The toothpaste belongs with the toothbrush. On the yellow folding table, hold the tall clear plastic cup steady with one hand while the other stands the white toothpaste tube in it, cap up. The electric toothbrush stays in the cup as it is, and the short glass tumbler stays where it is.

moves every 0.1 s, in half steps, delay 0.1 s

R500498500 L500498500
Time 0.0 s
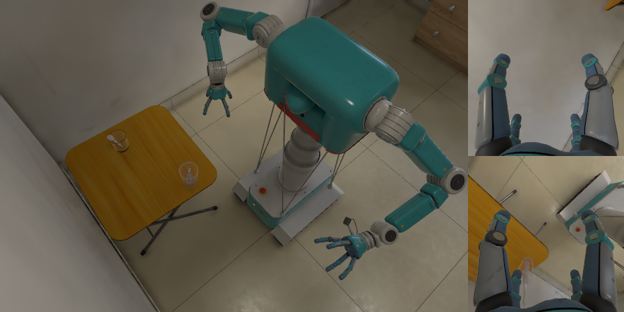C559 R488807504499600500564501424126t500427623i572500623m500572623r428500623e485749576 L586793332409507460464529588126t500573623i573500623m500427623r427500623e690768394

Ri502500499r498500499
Ri509500496r491500496
Ri512500494r488500494
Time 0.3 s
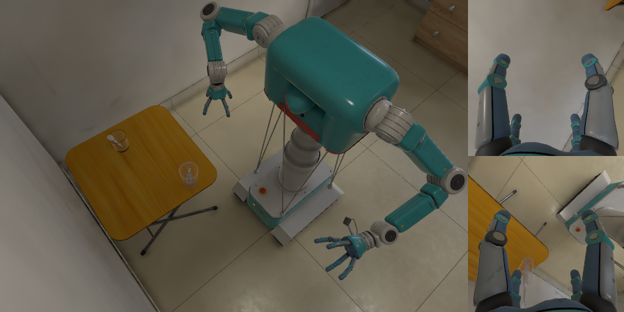C559 R488807504499600500564501423126t500427623i573500623m500572623r427500623e485749576 L585793332409507460464529588126t500573623i573500623m500427623r427500623e690768394

Ri520500487r480500487
hold
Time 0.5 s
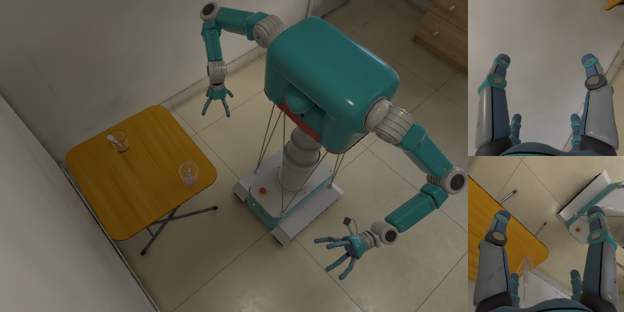C559 R488807504499600500564501423126t500427623i582500619m500572623r418500619e485749576 L585793332409508460464529588126t500573623i573500623m500427623r427500623e690768394

hold
Ri506500496r494500496
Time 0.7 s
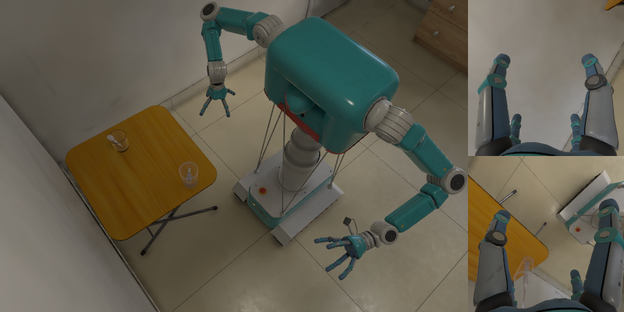C559 R488807504499600500564501423126t500427623i592500612m500572623r408500612e485749576 L585793332409507460464530588126t500573623i573500623m500427623r427500623e690768394

hold
hold
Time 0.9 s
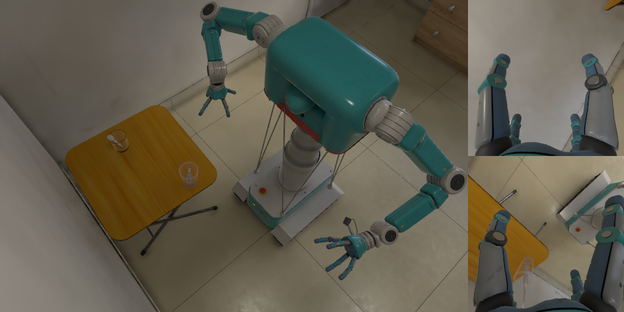C559 R488807504499600500564501423126t500427623i596500609m500572623r404500609e485749576 L585793332409507460464530588126t500573623i573500623m500427623r427500623e690768394

Lt500503499i503500499m500497499r497500499
Ri501500499r499500499 Lt500512494i512500494m500488494r488500494
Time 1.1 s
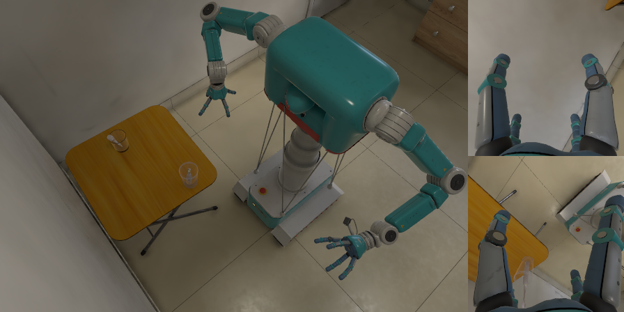C559 R488807504499600500564501423126t500427623i595500609m500572623r405500609e485749576 L585793332409507460464530588126t500573623i573500623m500427623r427500623e690768394

Lt500523485i523500485m500477485r477500485
Lt500526479i527500479m500473479r473500479
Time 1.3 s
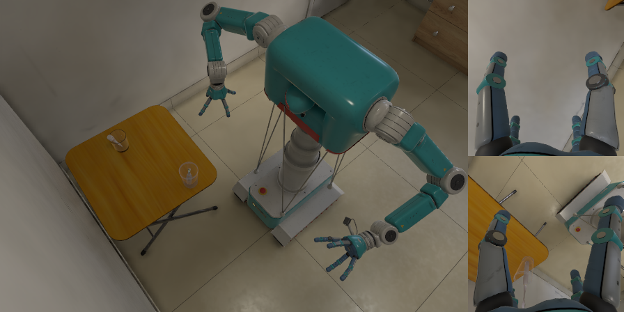C559 R488807504499600500564501423126t500427623i595500610m500572623r405500610e485749576 L585793332409507460464530588126t500581620i580500620m500420620r420500620e690768394

Lt500520482i521500481m500479481r479500481
hold
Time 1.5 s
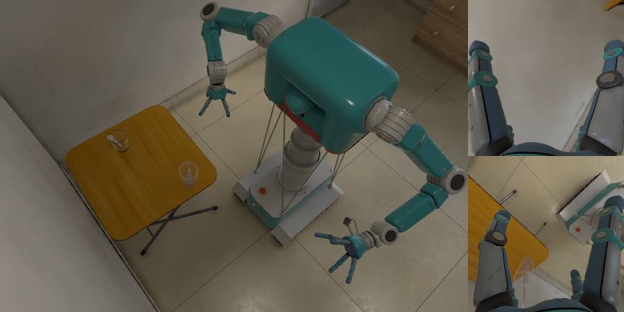C559 R488807504499600500564501423126t500427623i595500610m500572623r405500610e485749576 L585793332409507460464530588126t500598606i598500607m500402607r402500607e690768394

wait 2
R498496500t500501500m500499500 L498498502t500502498i503500497m500497497r497500497
R484490498t500509500m500491500 L484496516498502500500t500491508i495500505m500505505r505500505
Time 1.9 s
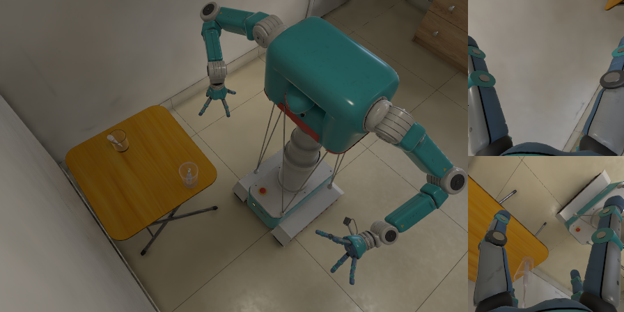C559 R488807504499600500564501423126t500427623i595500610m500572623r405500610e485749576 L585793332409508460464529588126t500604600i602500603m500398603r398500603e690768394

R465484494t500512500m500488500 L466494533498506498500t500488510i490500508m500510508r510500508
R444476491t500511500m500489500 L446494549496510499500t500488509i488500509m500512509r512500509
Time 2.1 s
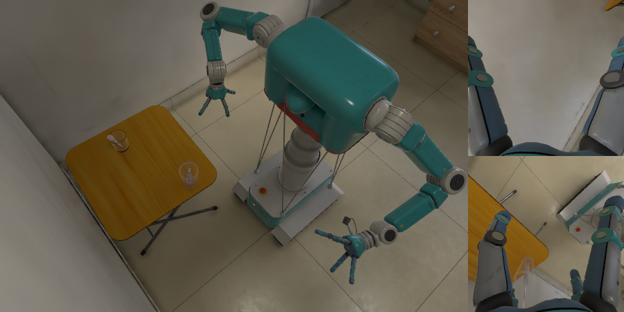C559 R487806504499600500564501423125t500430624i595500610m500569624r405500610e484748576 L584793333408507461464530589126t500601603i602500603m500398603r398500603e690769395

R432470487500502502500t500508499m500490499 L431492559494514499500t500491507i489500508m500511508r511500508
R426466486t500506500m500490500 L426492566492516497500t500494505i489500508m500511508r511500508
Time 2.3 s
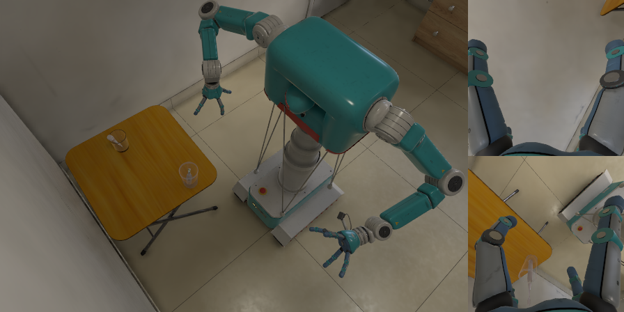C559 R482804503499600500564501423108t500439623i595500610m500561624r405500610e482746575 L579792338407507464468531589126t500593610i593500610m500407610r407500610e688770394

R426464487500502502500t500505500m500489500 L426492566492518497500
R426464489501504504500t500506500m500488500 L428490566490520497500t500494504
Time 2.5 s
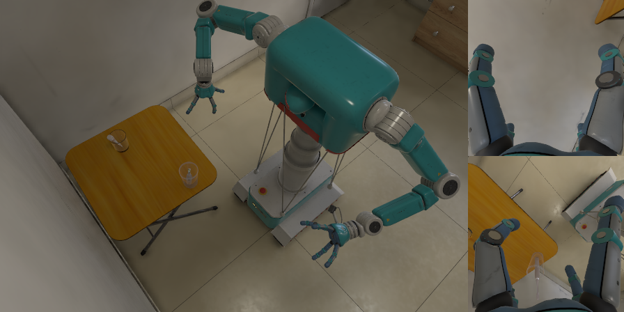C559 R474801501498600500564501423098t500443623i595500610m500555623r405500610e480744573 L570792345405507469473534590126t500589613i587500614m500413614r413500614e685773392

R428464487499504504500t500507500m500489500 L428490566490522497500t500492505i494500503m500506503r506500503
R428464487499504504500t500508500m500489500 L428492566490522497500t500496502i499500500m500501500r501500500
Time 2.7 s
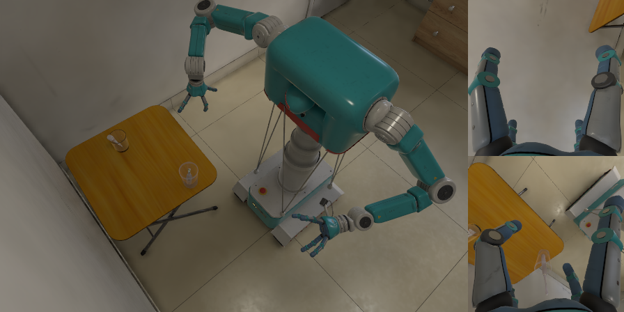C559 R468798500498600500563502422091t500445623i595500610m500550623r405500610e478742571 L564791351404507474478537590126t500587615i584500617m500416617r416500617e682775388

R428464487501504506500t500508500m500495500 L426490566489522495500t500498501
R428462487501506506500t500507500m500495500 L428490566489524495500
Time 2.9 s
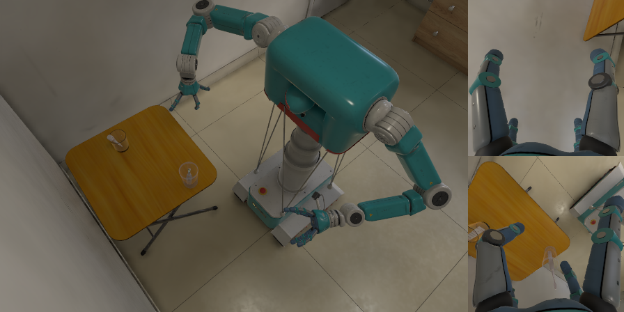C559 R458793498496600499561502421077t500451623i595500610m500542623r405500610e476741569 L554790360402507483488542590126t500581618i580500619m500420619r420500619e677776383

R429462485499506506500t500507500 L428490566487526496500
R430462487499506506500 L428490566487526496500
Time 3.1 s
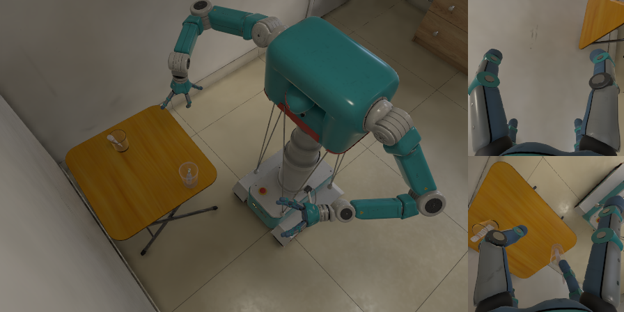C559 R450789497494600500560504420070t500456623i595500610m500539623r405500610e473740566 L546789367401508491496546589126t500581618i582500618m500418618r418500618e671777377

R430462489501506506500t500505500 L428488566487526496500e419492432
R430460487501508508500t500504499i501500499m500493498r499500499 L428488564487526496500e411488433
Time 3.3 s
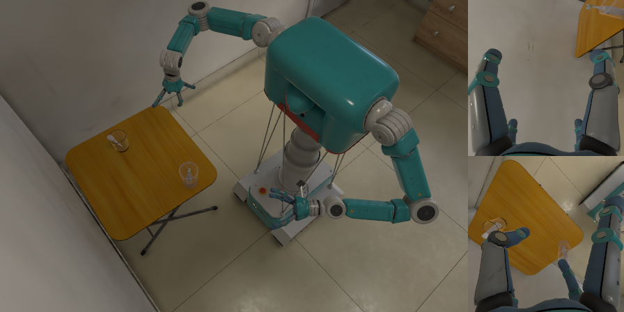C559 R442785495492600499558504419064t500460623i595500610m500538623r405500610e471739563 L538789374400509501505550586126t500581618i582500618m500418618r418500618e663777370

R430458487499508508500t500502500m500499500 L428488564487526496500e403484438
R432458487499508508500i502500498m500501500r498500498 L426488566490526497500e398480445
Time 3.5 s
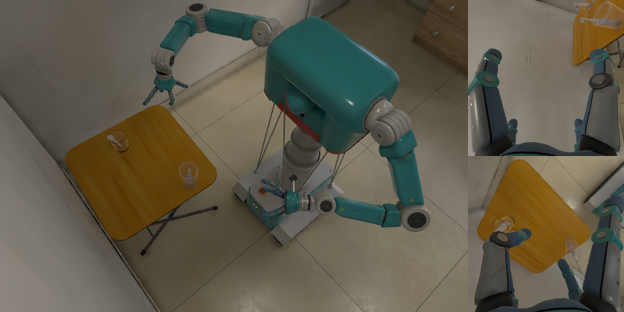C559 R434781494490599500555506417060t500463623i595500610m500536623r405500610e469738559 L530788381401511509514554583126t500581618i582500618m500418618r418500618e654776363

R430458487499508508500 L426488568490524497500
R432460487501508508500 L428488566487524496500
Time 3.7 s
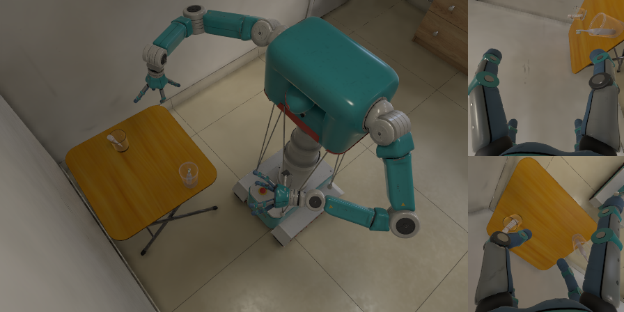C559 R427777492487599500553507415059t500463623i595500610m500535623r405500610e466737555 L522787389403513518522557579126t500581618i582500618m500418618r418500618e643775357

R432460489501508508500 L428488566487524496500
R430460487499508508500 L426488566489524495500
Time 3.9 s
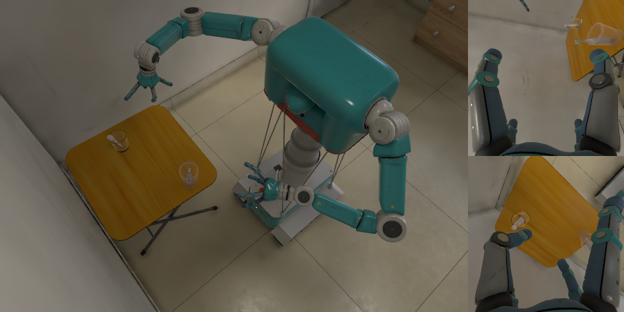C559 R419773491484599500550508414060t500463623i595500610m500536623r405500610e464736551 L514786396405515526530560574126t500581618i582500618m500418618r418500618e631772353

R428460487499508508500 L426488568489522495500
R428462487499506508500 L426488566490522497500
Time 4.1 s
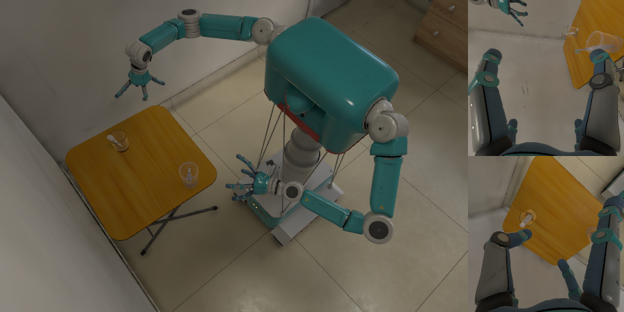C559 R412768489482598501547509412060t500463623i595500610m500537623r405500610e462735546 L506785403408518534537563568126t500581618i582500618m500418618r418500618e619769351

R428466489499506508500 L426490566490520497500
R426470487499506508500 L424492566492518497500
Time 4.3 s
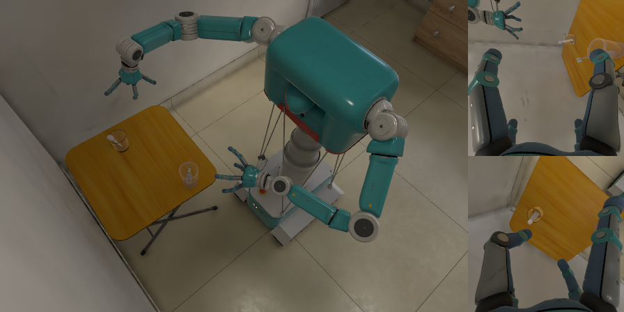C559 R405765488480598501545510411060t500463623i595500610m500537623r405500610e460732540 L500784409410520539542564564126t500581618i582500618m500418618r418500618e606765351

R426478487501506506500 L426494564492516497500
R436492490501506506500 L437498555494514499500
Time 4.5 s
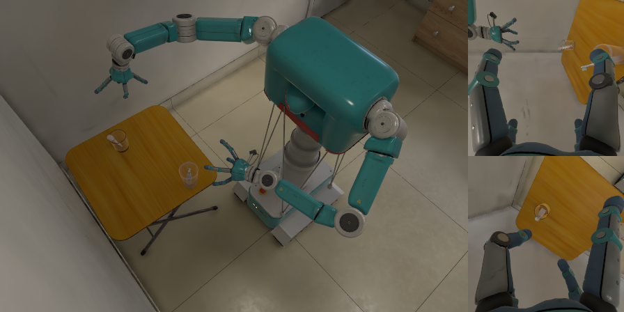C559 R395762486477597501542511410060t500463623i595500610m500537623r405500610e458730533 L489784418414523546548567557126t500581618i582500618m500418618r418500618e595761353

R451504494501504506500 L447500543496510499500
R467512498 L462502531496506499500
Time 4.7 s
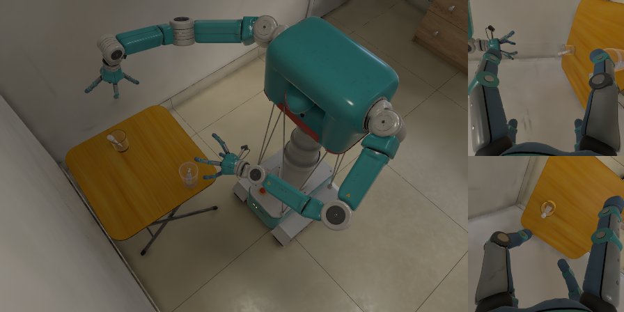C559 R389761485476597501541511409060t500463623i595500610m500537623r405500610e457728526 L484784423416524549551568554126t500581618i582500618m500418618r418500618e585757356

R482514500500502502500 L475500521
R492508501 L487500512500502500500
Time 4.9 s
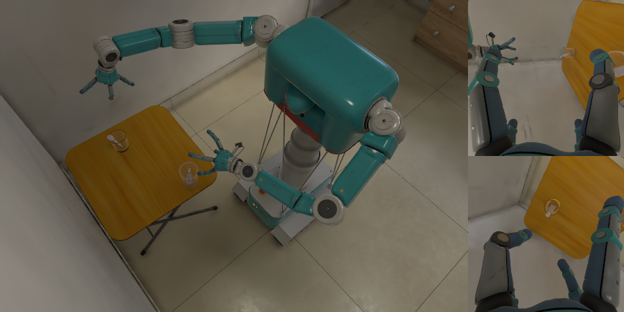C559 R384762484475597502539512409060t500463623i595500610m500537623r405500610e457727522 L477784428418526551553568550126t500581618i582500618m500418618r418500618e579755359

hold
hold
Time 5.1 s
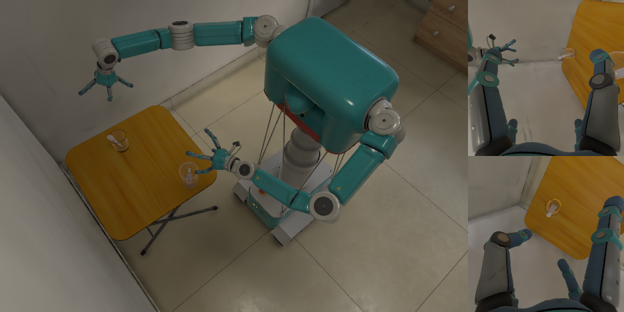C559 R383764484475597502539512409060t500463623i595500610m500537623r405500610e457727520 L476785429419526552553568550126t500581618i582500618m500418618r418500618e577755361

hold
R502498502
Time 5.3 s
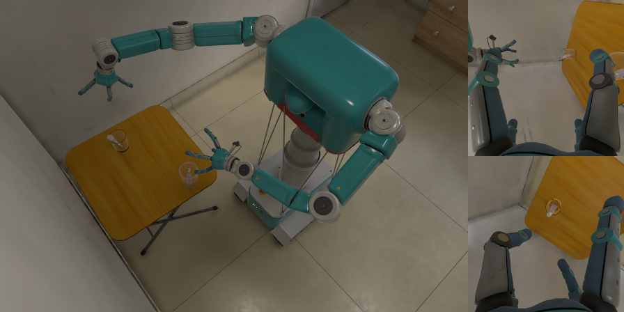C559 R383764484474597502539512409060t500463623i595500610m500537623r405500610e457727520 L476785429419526552554568550126t500581618i582500618m500418618r418500618e577755361

hold
L504494499
hold
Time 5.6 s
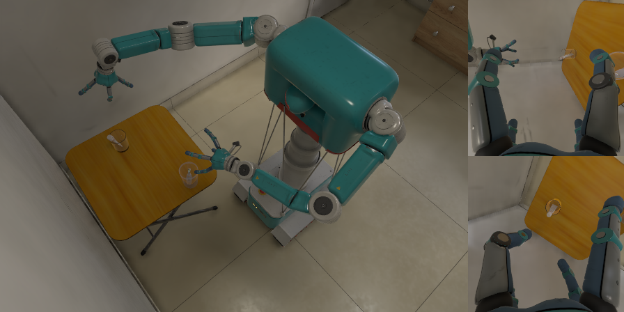C559 R383764484474597502539512409060t500463623i595500610m500537623r405500610e457727520 L476785429419526552554568550126t500581618i582500618m500418618r418500618e577755361

hold
hold
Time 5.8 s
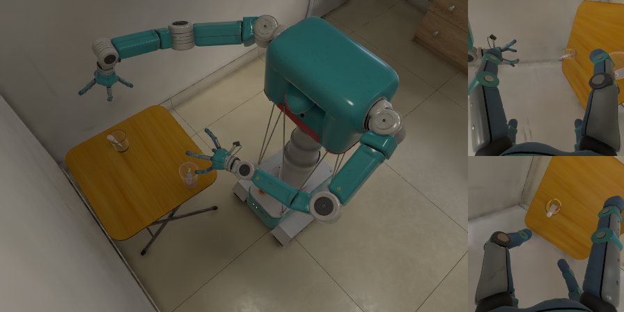C559 R383764484474597502539512409060t500463623i595500610m500537623r405500610e457727520 L476784429419526552553568550126t500581618i582500618m500418618r418500618e578755360

R502500500 L500500502
R502506500e500514500 L500506502e498506500
R500516500e498526500 L502516502e498520498
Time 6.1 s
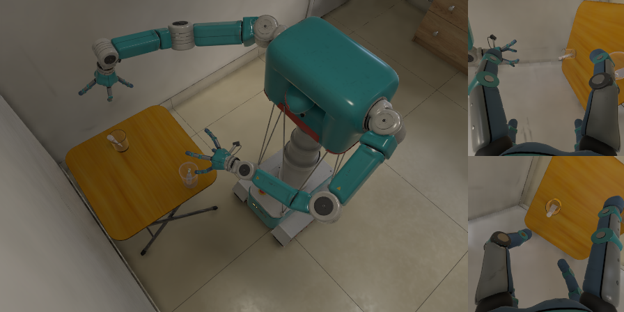C559 R383764484474597502539512409060t500463623i595500610m500537623r405500610e457727520 L476785429419526552553568550126t500581618i582500618m500418618r418500618e578755360

R500526500e498536502 L502526500e500536498
R500532500e496542503 L500532500e502546498
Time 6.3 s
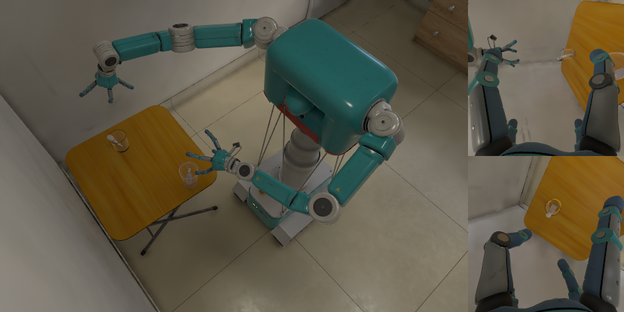C559 R383767484474597502539512409060t500463623i595500610m500537623r405500610e457730520 L476788429419526552554568550126t500581618i582500618m500418618r418500618e577757360

R502540502e497550504 L500540502500500500500e502554500
R502550502e497556504 L502548502e502560502
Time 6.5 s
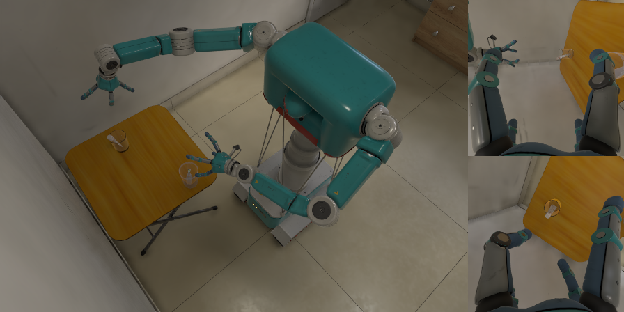C559 R383772484474597502539512409060t500463623i595500610m500537623r405500610e456734520 L476792429419526552553568550126t500581618i582500618m500418618r418500618e577762360

R500550500e497554504 L502550502e502558502
R500542502e496550503 L502544502e500554500
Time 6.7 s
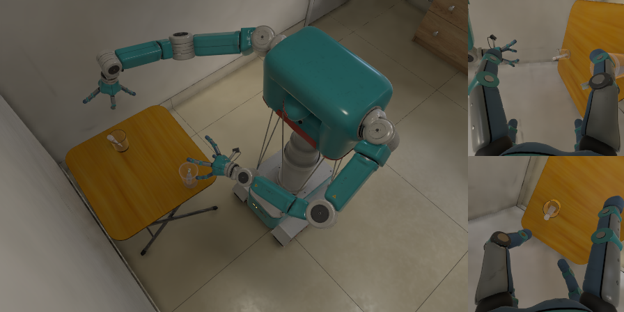C559 R383776484474597502539512409060t500463623i595500610m500537623r405500610e456740521 L476796429419526552554568550126t500581618i582500618m500418618r418500618e578768360

R500536502e496548503 L500538502e500550498
R502538502e495546505 L500536500e499550496
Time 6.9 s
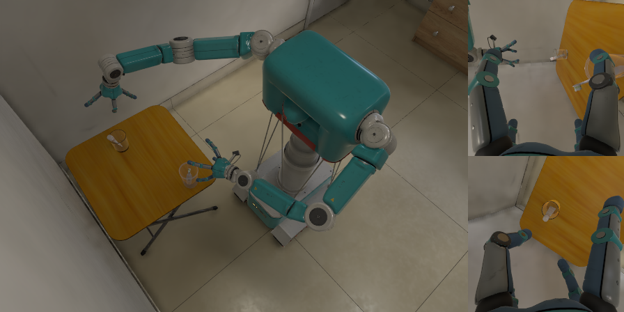C559 R383782484474597502539512409060t500463623i595500610m500537623r405500610e456746521 L476803429419526552554568550126t500581618i582500618m500418618r418500618e578774360

R502540502e495548505 L502540500e499552496
R502538502e494548503 L502538500e499552496
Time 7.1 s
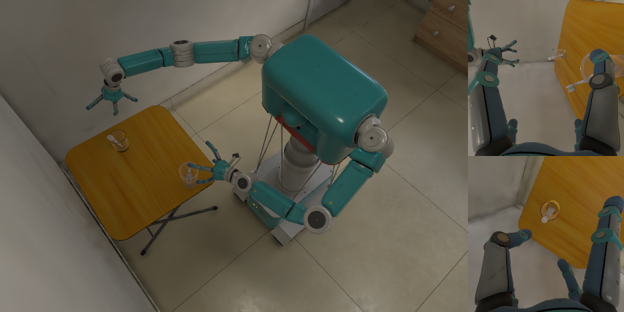C559 R383787484474597502539512409060t500463623i595500610m500537623r405500610e455751522 L476807429419526552554568550126t500581618i582500618m500418618r418500618e578779360

R502538500e494546503 L500538502500500500500e500552498
R500538500500500500500e494544503 L500538502e500550498
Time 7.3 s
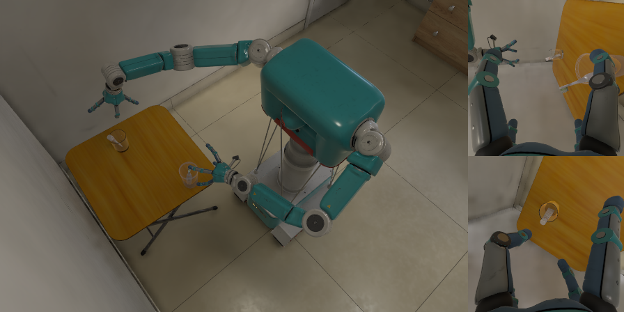C559 R383790484475597502539512409060t500463623i595500610m500537623r405500610e455756522 L476811429419526552554568550126t500581618i582500618m500418618r418500618e578785359

R500538500e494544503 L502536502e499550496
R502534500e494546503 L502534500e499550494
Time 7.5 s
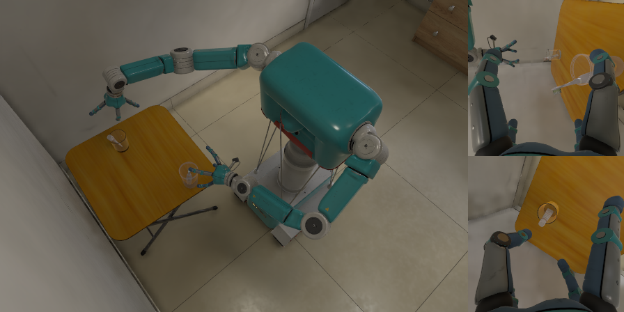C559 R383796484475597502539512409060t500463623i595500610m500537623r405500610e454761523 L476816429419526552554568550126t500581618i582500618m500418618r418500618e578790359

R502536502e495548505 L502538500e499554496
R500538502e495546505 L500538500e500554498
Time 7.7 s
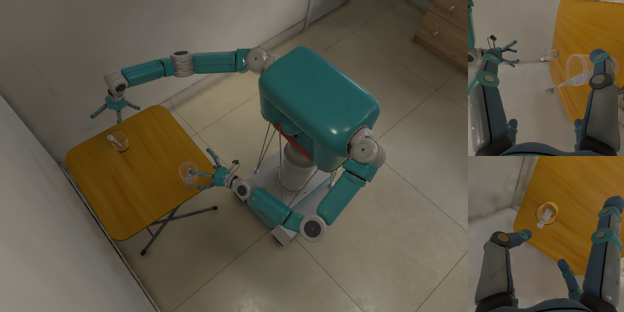C559 R383800484475597502539512409060t500463623i595500610m500537623r405500610e453766523 L476820429419526552554568550126t500581618i582500618m500418618r418500618e578796359

R500536502e494544503 L500536500e500552498
R502534500e494544503 L500534500e499550496
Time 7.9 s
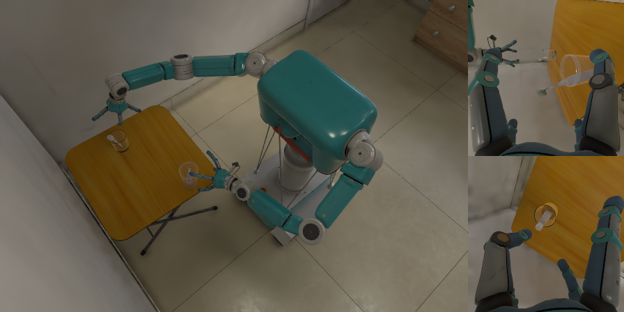C559 R383805484475597502539512409060t500463623i595500610m500537623r405500610e453771524 L476825429419526552554568550126t500581618i582500618m500418618r418500618e578802358

R502538502e495546505 L502538502e499554496
R500540502e495546505 L502538502e500556498
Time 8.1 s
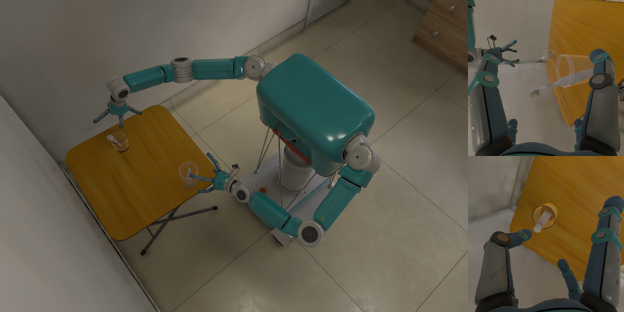C559 R383809484474597502539513409060t500463623i595500610m500537623r405500610e452776524 L476829429419526552554568550126t500581618i582500618m500418618r418500618e577807358

R502538502e495546505 L502538500e500556498
R502536500e494544503 L500536500e500554498
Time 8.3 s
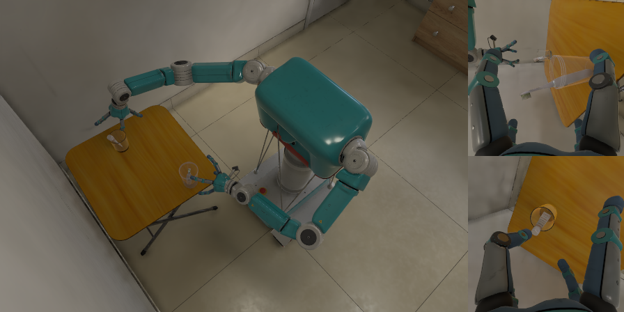C559 R382812484474597502539513409060t500463623i595500610m500537623r405500610e452781525 L476832429419526552554568550126t500581618i582500618m500418618r418500618e577813358

R502536500e494544503 L500538500e500556500
R500532502e492542503 L500534502e500556500
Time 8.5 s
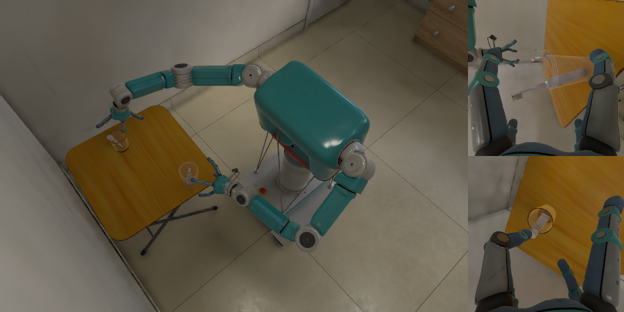C559 R383818484475597503539513409060t500463623i595500610m500537623r405500610e451786526 L476838429419526552554568550126t500581618i582500618m500418618r418500618e577819358

R502534502e493544505 L502534502e500558500
R502536500e493546505 L502536502e500558500
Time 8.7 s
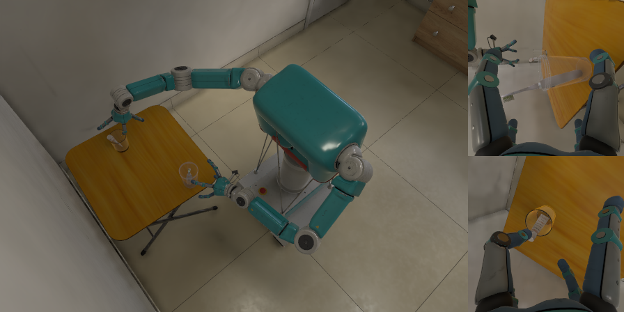C559 R383822484474597503539513409060t500463623i595500610m500537623r405500610e450791526 L476842429419526552554568550126t500581618i582500618m500418618r418500618e577825358

R500534502e493544505 L500534500e500560502
R500526502e493542505 L500528500e500560502
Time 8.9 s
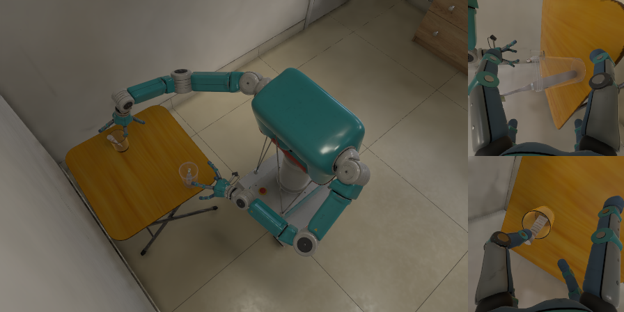C559 R383826484474597502539513409060t500463623i595500610m500537623r405500610e450796527 L476846429419526552554568550126t500581618i582500618m500418618r418500618e577831357

R502518500498500500500e492536503 L502520500e500554502
R502508500e494522503 L502512500e501540504
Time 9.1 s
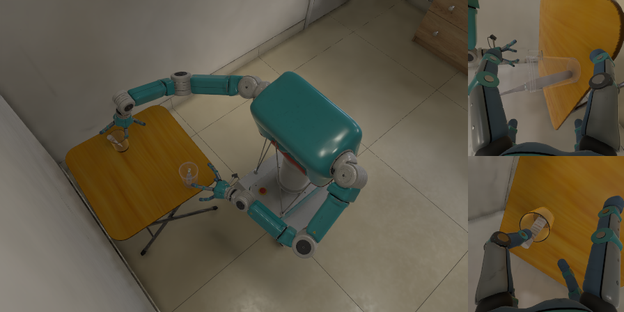C559 R383828484474597503539513409060t500463623i595500610m500537623r405500610e449800527 L476849429419526552554568550126t500581618i582500618m500418618r418500618e577838358

L500500502e503520506
hold
